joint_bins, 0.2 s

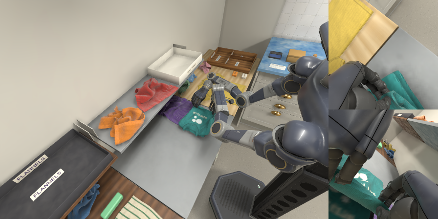R joints 19 43 12 43 51 -100 -108, 563 -222 102, 15 37 -91, 11 91 39, 2, tips 15 43 122, 21 60 125, 4 61 125, -13 56 122, -27 58 109. L joints -31 58 -48 45 43 -77 -38, 431 -205 102, 15 37 -92, 11 91 39, 0, tips 17 -44 122, 20 -58 125, 4 -58 125, -13 -54 122, -27 -56 109. Torso joints 666. Base. Camera 238 622 978, 43 -56 -71, -84 -54 -8

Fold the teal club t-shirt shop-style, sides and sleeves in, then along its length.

132 131 128 118 127 129 122 0 128 128 128 128 128 128 128 128 128 128 128 128 128 128 128 121 131 129 115 129 132 127 0 128 128 128 128 128 128 128 128 128 128 128 128 128 128 128 128 128 128 128
